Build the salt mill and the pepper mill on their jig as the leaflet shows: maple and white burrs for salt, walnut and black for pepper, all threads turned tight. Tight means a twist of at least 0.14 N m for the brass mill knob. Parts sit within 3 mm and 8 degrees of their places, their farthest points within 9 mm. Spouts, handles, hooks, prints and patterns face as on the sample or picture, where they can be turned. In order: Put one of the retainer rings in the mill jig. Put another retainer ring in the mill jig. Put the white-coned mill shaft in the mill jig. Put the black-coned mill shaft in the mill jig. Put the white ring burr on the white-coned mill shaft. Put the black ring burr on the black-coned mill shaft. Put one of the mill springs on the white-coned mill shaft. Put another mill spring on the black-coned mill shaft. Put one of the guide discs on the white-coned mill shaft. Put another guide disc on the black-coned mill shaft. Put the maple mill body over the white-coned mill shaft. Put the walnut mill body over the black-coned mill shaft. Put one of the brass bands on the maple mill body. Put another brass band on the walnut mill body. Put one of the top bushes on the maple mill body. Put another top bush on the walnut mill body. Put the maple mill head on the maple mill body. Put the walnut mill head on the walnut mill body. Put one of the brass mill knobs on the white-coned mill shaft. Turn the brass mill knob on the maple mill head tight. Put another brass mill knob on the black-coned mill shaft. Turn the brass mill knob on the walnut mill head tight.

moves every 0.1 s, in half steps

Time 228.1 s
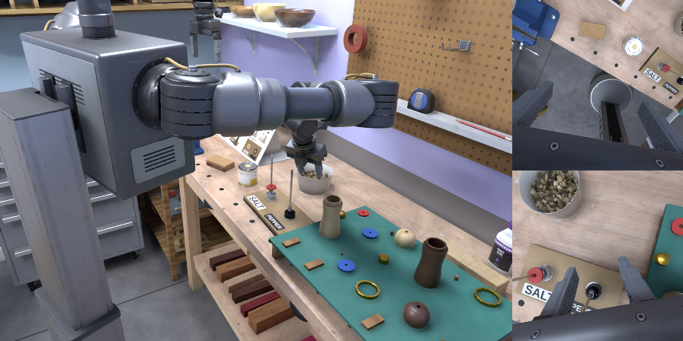C528 R546645518524591534582500442052e561565445 L458572594500600500572500430110e398496574

R617534463500520500500e518510439
R617536463500518500500
R615536463501518498500
R609536464501520498500
R595536469501522498500
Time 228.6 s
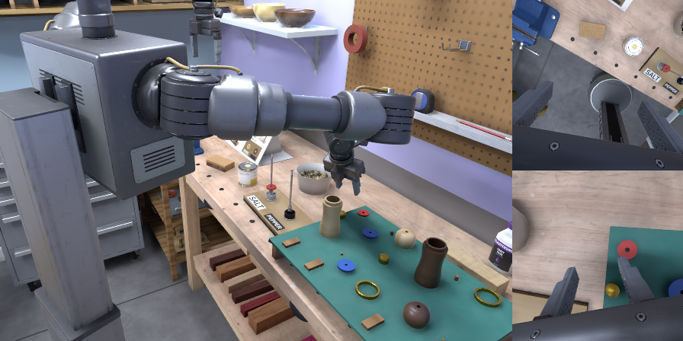C528 R574654509530591530571500429052e564569432 L458572594500600500572500430110e398496574

R575534476500522500500
R548528483500520500500
R526520492500516500500
hold
hold
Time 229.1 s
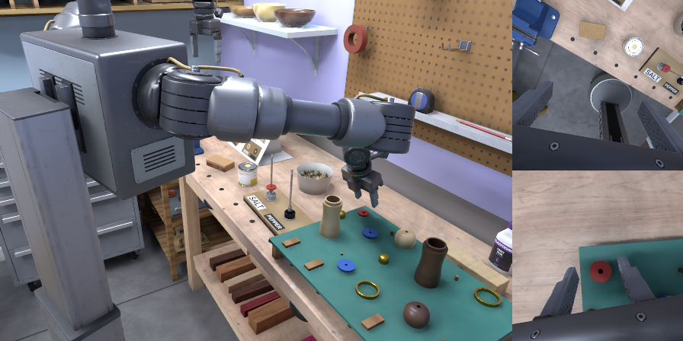C528 R585660505533591525560500420052e563572431 L458572594500600500572500430110e398496574

hold
hold
hold
R500514500
R500528500
R500542500
